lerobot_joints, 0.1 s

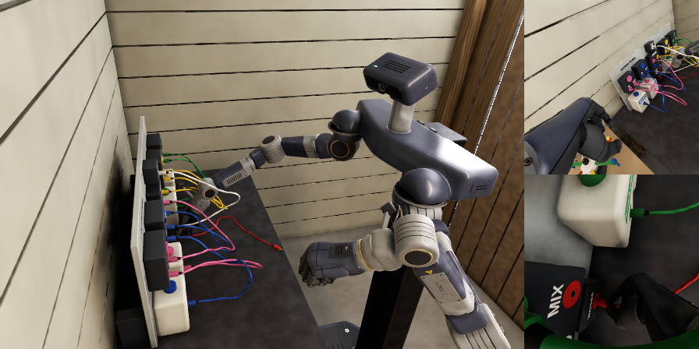R joints 41 70 -103 45 81 -38 127, 686 -330 53, 63 55 -55, -3 -69 -73, 0, tips 13 46 122, 15 62 128, 6 45 63, -10 43 56, -22 41 51. L joints 81 76 -38 100 103 -95 -5, 402 342 443, 12 -25 -96, -88 43 -22, 12, tips 15 -28 124, 16 -66 125, 6 -44 75, -10 -40 66, -21 -39 59. Torso joints 660. Base. Camera 659 848 1014, -23 -83 -51, -97 25 2
{"right_j1.pos": 41.4, "right_j2.pos": 69.6, "right_j3.pos": -103.2, "right_j4.pos": 44.7, "right_j5.pos": 81.4, "right_j6.pos": -37.9, "right_j7.pos": 126.5, "right_grip.pos": 0, "right_thumb_x.pos": 13.0, "right_thumb_y.pos": 45.7, "right_thumb_z.pos": 122.0, "right_index_x.pos": 14.9, "right_index_y.pos": 62.0, "right_index_z.pos": 127.8, "right_middle_x.pos": 6.4, "right_middle_y.pos": 44.6, "right_middle_z.pos": 63.3, "right_ring_x.pos": -9.7, "right_ring_y.pos": 42.7, "right_ring_z.pos": 55.9, "right_little_x.pos": -21.7, "right_little_y.pos": 41.4, "right_little_z.pos": 51.4, "left_j1.pos": 81.5, "left_j2.pos": 76.2, "left_j3.pos": -38.4, "left_j4.pos": 99.6, "left_j5.pos": 102.7, "left_j6.pos": -95.3, "left_j7.pos": -5.2, "left_grip.pos": 13, "left_thumb_x.pos": 14.5, "left_thumb_y.pos": -27.6, "left_thumb_z.pos": 124.2, "left_index_x.pos": 15.5, "left_index_y.pos": -66.1, "left_index_z.pos": 125.3, "left_middle_x.pos": 6.4, "left_middle_y.pos": -43.9, "left_middle_z.pos": 74.8, "left_ring_x.pos": -9.9, "left_ring_y.pos": -39.9, "left_ring_z.pos": 66.1, "left_little_x.pos": -21.3, "left_little_y.pos": -39.3, "left_little_z.pos": 59.4, "t1.pos": 660.2, "forward.pos": 0.0, "left.pos": 0.0, "turn_left.pos": 0.0}

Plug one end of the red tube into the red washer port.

{"right_j1.pos": 41.7, "right_j2.pos": 68.8, "right_j3.pos": -102.4, "right_j4.pos": 44.3, "right_j5.pos": 81.5, "right_j6.pos": -35.6, "right_j7.pos": 124.6, "right_grip.pos": 0, "right_thumb_x.pos": 18.0, "right_thumb_y.pos": 66.7, "right_thumb_z.pos": 111.0, "right_index_x.pos": 22.9, "right_index_y.pos": 21.0, "right_index_z.pos": 108.8, "right_middle_x.pos": 6.4, "right_middle_y.pos": 44.6, "right_middle_z.pos": 63.2, "right_ring_x.pos": -9.8, "right_ring_y.pos": 43.0, "right_ring_z.pos": 55.8, "right_little_x.pos": -21.3, "right_little_y.pos": 41.0, "right_little_z.pos": 52.1, "left_j1.pos": 81.3, "left_j2.pos": 76.3, "left_j3.pos": -38.5, "left_j4.pos": 99.3, "left_j5.pos": 102.6, "left_j6.pos": -95.3, "left_j7.pos": -5.3, "left_grip.pos": 13, "left_thumb_x.pos": 14.7, "left_thumb_y.pos": -28.0, "left_thumb_z.pos": 124.2, "left_index_x.pos": 15.4, "left_index_y.pos": -66.1, "left_index_z.pos": 125.3, "left_middle_x.pos": 6.3, "left_middle_y.pos": -43.9, "left_middle_z.pos": 74.7, "left_ring_x.pos": -10.0, "left_ring_y.pos": -39.9, "left_ring_z.pos": 65.5, "left_little_x.pos": -20.7, "left_little_y.pos": -39.3, "left_little_z.pos": 58.6, "t1.pos": 660.0, "forward.pos": 0.2, "left.pos": 0.1, "turn_left.pos": 0.1}
